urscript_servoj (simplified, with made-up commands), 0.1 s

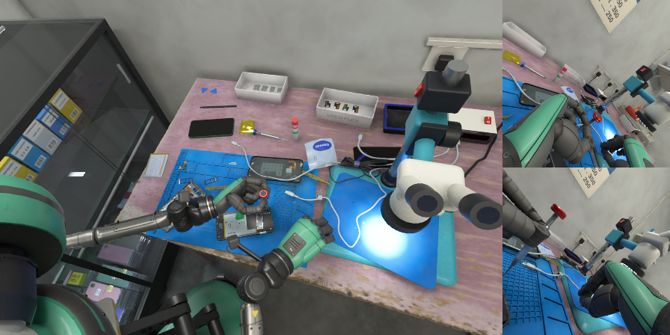R joints 28 13 -63 97 -42 -54 68, 514 85 49, 61 10 -79, 76 24 61, 0, tips 13 39 123, 22 48 125, 4 50 125, -12 51 122, -28 53 109. L joints -26 22 -3 121 130 4 -27, 446 186 95, 67 -73 -13, -74 -67 1, 0, tips 18 -37 106, 19 -53 107, 6 -46 62, -10 -43 56, -22 -42 51. Torso joints 246. Camera 362 -77 694, 13 52 -84, 88 -45 -15
right: servoj([0.4933, 0.2320, -1.1044, 1.6964, -0.7319, -0.9343, 1.1806])
right: rq_move(255)
right: set_thumb([0.013, 0.039, 0.123])
right: set_index([0.022, 0.048, 0.125])
right: set_middle([0.004, 0.050, 0.125])
right: set_ring([-0.012, 0.051, 0.122])
right: set_little([-0.028, 0.053, 0.109])
left: servoj([-0.4587, 0.3891, -0.0569, 2.1162, 2.2665, 0.0689, -0.4753])
left: rq_move(255)
left: set_thumb([0.018, -0.037, 0.106])
left: set_index([0.019, -0.053, 0.107])
left: set_middle([0.006, -0.046, 0.062])
left: set_ring([-0.010, -0.043, 0.056])
left: set_little([-0.022, -0.042, 0.051])
set_torso([0.246])

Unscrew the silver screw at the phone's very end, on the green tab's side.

right: rq_move(254)
right: set_thumb([0.015, 0.042, 0.123])
right: set_index([0.021, 0.051, 0.125])
left: servoj([-0.4295, 0.5462, -0.0485, 2.0765, 2.3291, -0.0462, -0.4069])
left: rq_move(253)
left: set_thumb([0.020, -0.052, 0.098])
left: set_index([0.022, -0.038, 0.096])
left: set_middle([0.006, -0.045, 0.063])
left: set_ring([-0.011, -0.043, 0.056])
